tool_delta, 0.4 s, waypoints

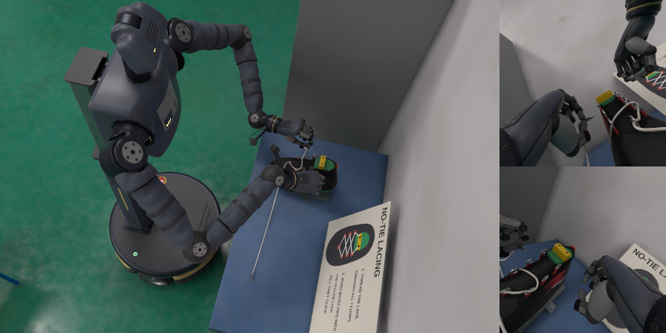R 260 1483 756, 23 96 14, 96 -24 11, 4, tips 17 33 106, 18 61 108, 7 43 74, -10 40 66, -22 40 59. L 274 1494 920, 78 47 -41, -44 88 18, 0, tips 18 -37 106, 20 -52 108, 7 -44 67, -10 -42 60, -21 -41 55. Base. Camera 1637, 3 87 49, 100 -4 0

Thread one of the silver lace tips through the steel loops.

R500500500499500500501t500500500i500500500m500500500r500500499l500500500 L513506505500500500500t500498498i499501499m500500500r500500499l500500500 B500500501
